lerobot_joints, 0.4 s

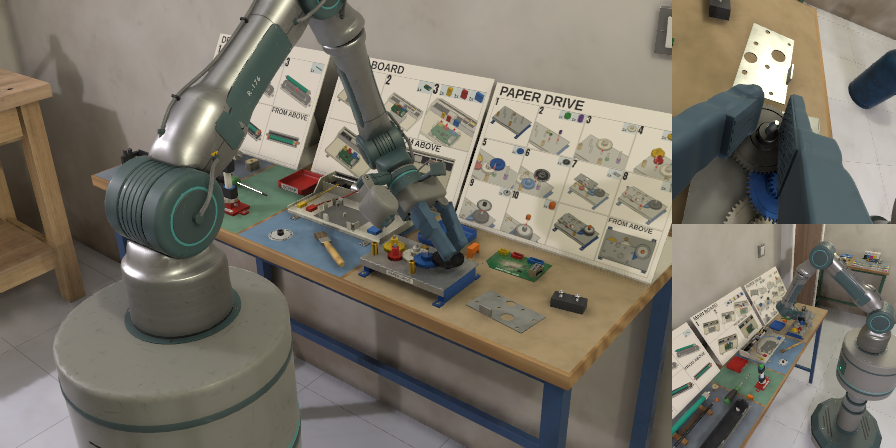R joints 20 47 110 -59 66 -35, 382 -333 76, -52 -64 -56, -83 54 15, 17. Torso joints 219. Base. Camera -778 -559 741, 83 31 -46, 33 -94 -6
{"j1.pos": 19.9, "j2.pos": 46.7, "j3.pos": 109.7, "j4.pos": -58.8, "j5.pos": 66.0, "j6.pos": -34.8, "grip.pos": 19, "t1.pos": 219.3, "forward.pos": 0.0, "left.pos": 0.0, "turn_left.pos": 0.0}

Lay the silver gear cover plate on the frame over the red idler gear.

{"j1.pos": 19.9, "j2.pos": 46.1, "j3.pos": 109.9, "j4.pos": -58.6, "j5.pos": 66.2, "j6.pos": -35.1, "grip.pos": 19, "t1.pos": 219.4, "forward.pos": 0.0, "left.pos": -0.1, "turn_left.pos": 0.0}
